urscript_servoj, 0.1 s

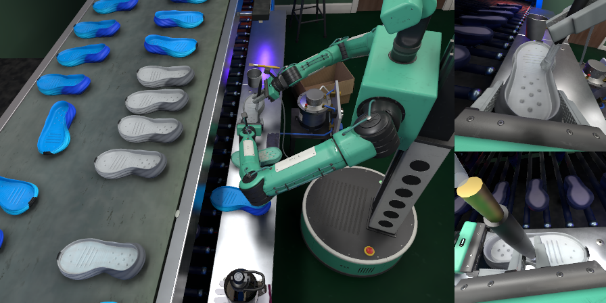R joints 35 39 -58 120 14 -63 46, 592 -108 809, 74 29 -61, 39 -92 3, 15. L joints 61 30 -99 88 -31 8 -89, 595 -46 721, 26 -88 -40, -96 -28 0, 93. Torso joints 572. Base. Camera 151 981 1920, 32 -53 -78, -92 -38 -11
servoj([0.6192, 0.6866, -1.0160, 2.0891, 0.2411, -1.1078, 0.8053]) # right
rq_move(221) # right
servoj([1.0715, 0.5300, -1.7286, 1.5347, -0.5379, 0.1402, -1.5500]) # left
rq_move(39) # left
set_torso([0.572])
set_base([0.000, 0.000, 0.0000])

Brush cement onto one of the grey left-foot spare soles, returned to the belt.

servoj([0.6320, 0.5214, -1.0676, 2.0741, 0.1509, -1.2316, 0.8408]) # right
rq_move(254) # right
servoj([1.0756, 0.5297, -1.7316, 1.5377, -0.5375, 0.1393, -1.5480]) # left
rq_move(41) # left
